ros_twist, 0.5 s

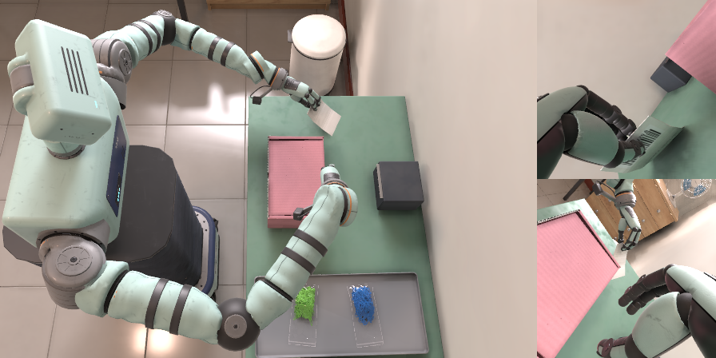R 581 -7 188, 17 2 -99, 3 100 3, 40, tips 13 13 104, 18 65 105, 4 66 105. L 573 299 63, 59 -19 -79, -70 36 -61, 0, tips 13 -34 104, 18 -45 106, 3 -45 106. Camera 421 -373 1152, 1 38 -93, 100 -2 1

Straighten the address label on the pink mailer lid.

right_twist: {linear: {x: 0.000, y: 0.000, z: 0.000}, angular: {x: 0.00, y: 0.00, z: 0.00}}
right_gripper: {position: 0.040}
right_thumb: {thumb_x: 0.000, thumb_y: 0.000, thumb_z: 0.000}
right_index: {index_x: 0.000, index_y: 0.000, index_z: 0.000}
right_middle: {middle_x: 0.000, middle_y: 0.000, middle_z: 0.000}
left_twist: {linear: {x: -0.001, y: 0.000, z: 0.058}, angular: {x: 0.00, y: 0.00, z: 0.00}}
left_gripper: {position: 0.000}
left_thumb: {thumb_x: 0.008, thumb_y: -0.052, thumb_z: -0.032}
left_index: {index_x: -0.004, index_y: 0.034, index_z: -0.020}
left_middle: {middle_x: 0.002, middle_y: 0.026, middle_z: -0.011}
